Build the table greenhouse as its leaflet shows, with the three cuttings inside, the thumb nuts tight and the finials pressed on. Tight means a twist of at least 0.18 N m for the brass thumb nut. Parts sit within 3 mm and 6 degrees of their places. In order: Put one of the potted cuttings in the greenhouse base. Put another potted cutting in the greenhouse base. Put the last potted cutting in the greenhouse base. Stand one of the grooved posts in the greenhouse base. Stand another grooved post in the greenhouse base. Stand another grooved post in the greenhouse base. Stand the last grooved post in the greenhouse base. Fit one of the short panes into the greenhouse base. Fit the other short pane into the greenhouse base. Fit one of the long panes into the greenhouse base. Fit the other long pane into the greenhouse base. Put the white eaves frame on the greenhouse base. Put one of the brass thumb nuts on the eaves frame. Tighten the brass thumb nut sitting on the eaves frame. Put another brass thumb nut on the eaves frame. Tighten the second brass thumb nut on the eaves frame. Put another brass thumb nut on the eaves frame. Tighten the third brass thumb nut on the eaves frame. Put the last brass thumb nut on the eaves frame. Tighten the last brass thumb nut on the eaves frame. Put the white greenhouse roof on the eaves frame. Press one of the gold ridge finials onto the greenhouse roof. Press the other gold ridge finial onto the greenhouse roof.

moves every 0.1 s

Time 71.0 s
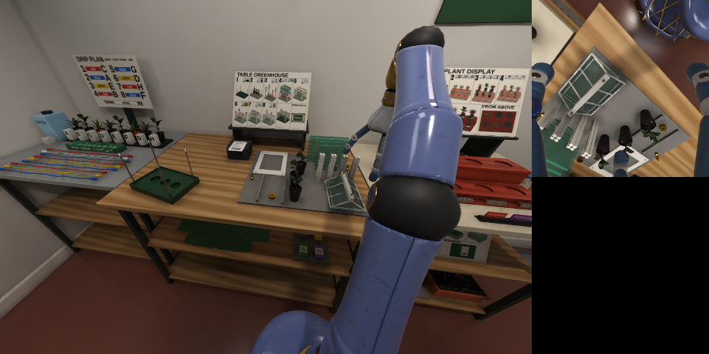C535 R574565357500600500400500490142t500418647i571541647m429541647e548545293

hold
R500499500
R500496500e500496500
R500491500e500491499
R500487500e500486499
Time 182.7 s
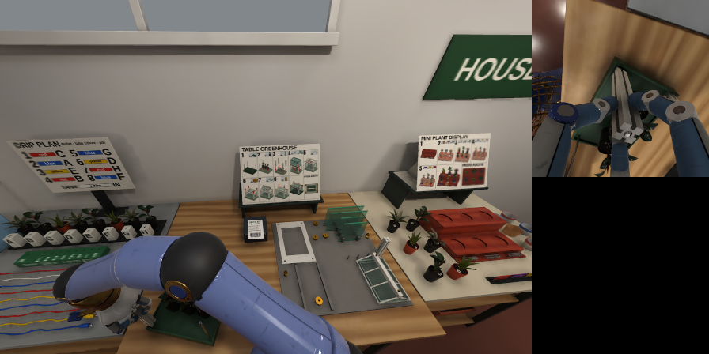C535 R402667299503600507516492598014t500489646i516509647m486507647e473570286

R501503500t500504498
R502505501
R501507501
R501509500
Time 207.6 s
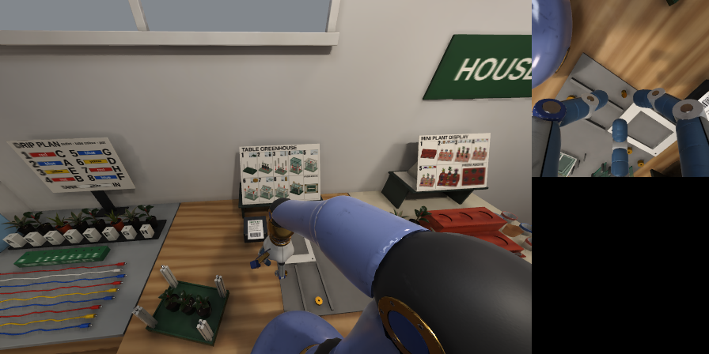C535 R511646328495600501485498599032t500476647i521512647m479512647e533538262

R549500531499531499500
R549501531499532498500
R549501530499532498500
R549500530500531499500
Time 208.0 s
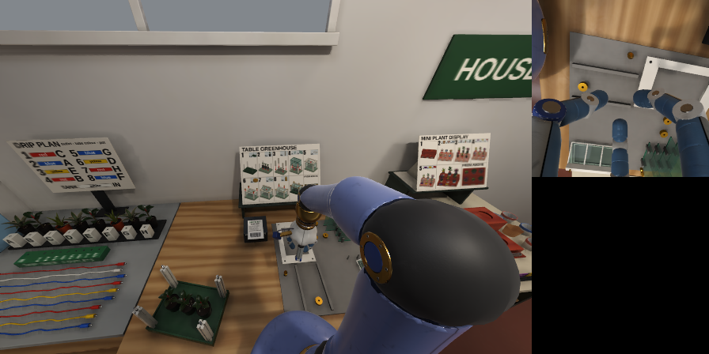C535 R531646341496600500531501595032t500476647i521512647m479512647e535538271

R549500531500531499500
R548500531499531498500
R548501531499531498500
R549501530500531499500
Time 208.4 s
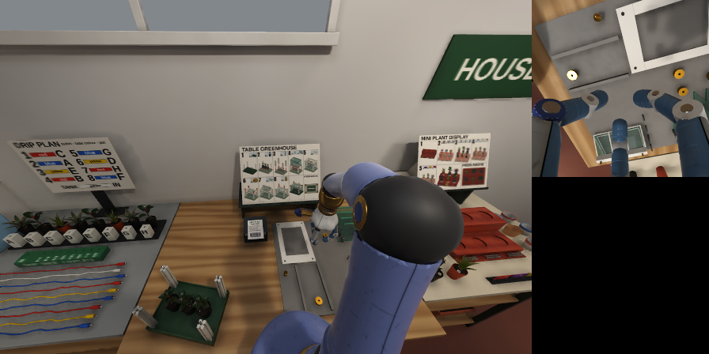C535 R552646354497600500570502572032t500476647i521512647m479512647e539541284

R549500530500531499500
R548500530500531499500
R548501531500532498500
R549501531500532498500
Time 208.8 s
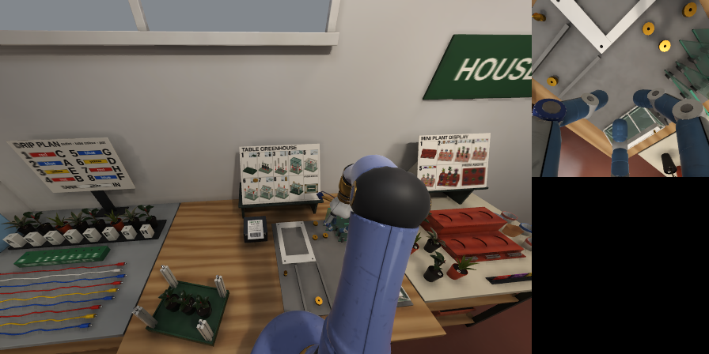C535 R570646365498600500592502538032t500476647i521512647m479512647e544547298

R549501530500531499500
R548501530500531499500
R549501530500531498500
R548502530501531498500
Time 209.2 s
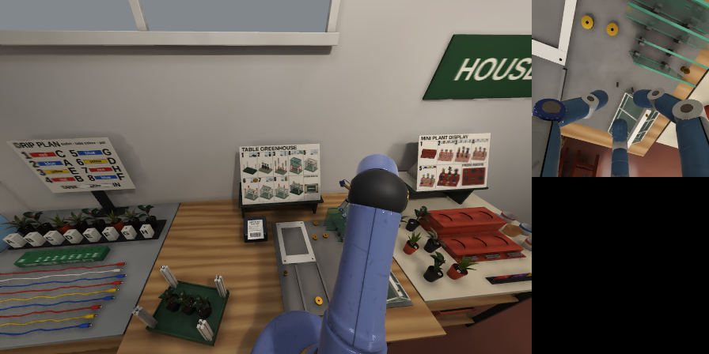C535 R593646380499600499599501487032t500476647i521512647m479512647e552557313

R545507529501529499500
R539512525501525499500
R526518516500516499500
R512520507501508499500
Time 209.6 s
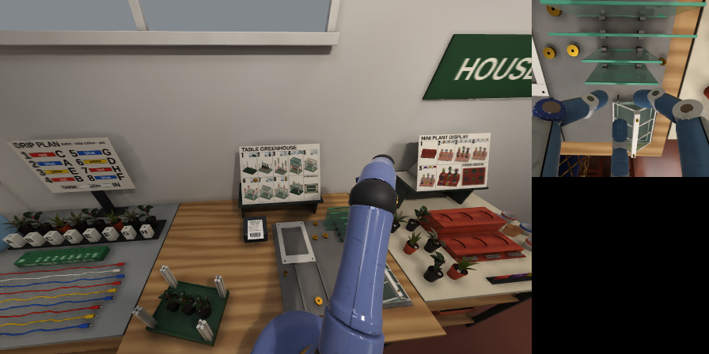C535 R606652389499600499591500458032t500476647i521512647m479512647e561571324

R504513502501503499500
hold
hold
hold
R499510500t500504500i496497500m504498500
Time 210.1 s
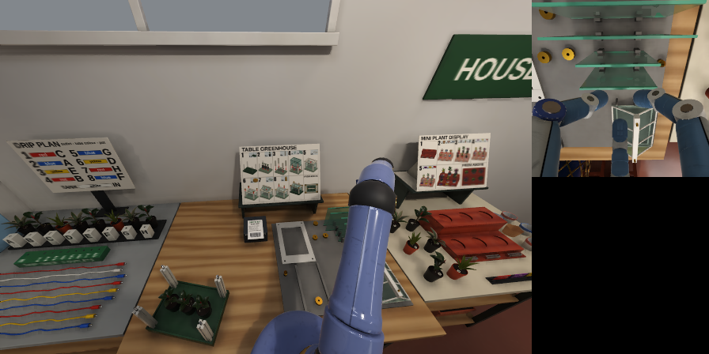C535 R607654389500600500590500457032t500476647i521512647m479512647e561573325

R498521499500499500500t500504499i495497498m505498498
R498527499500498500500t500502500i498499500m502500500
R498527499t500502499i497498499m503499499
R499523499t500506498i492495497m508496497
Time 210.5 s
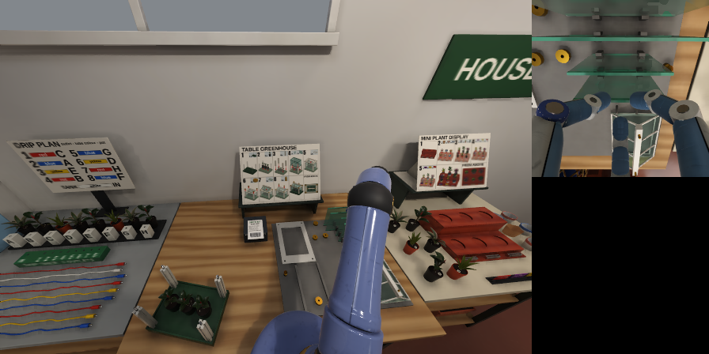C535 R606664389500600500591500458025t500479646i518510646m482510646e561575326

R500517500t500501500i499500500m501499500
R500510500t500504499i495497498m505497498
Rt500497501i504502502m496502502
Rt500498501
